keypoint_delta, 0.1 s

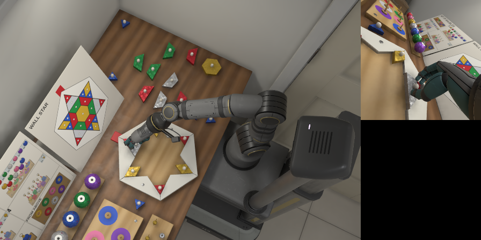R -3 1419 450, -15 99 -2, -90 -14 -42, 22, tips 13 21 104, 20 55 105, 5 56 106. Base. Camera 1461, 10 93 36, 99 -11 0

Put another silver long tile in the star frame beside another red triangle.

R500485500504501502496500499t500498500i500503500m500502500
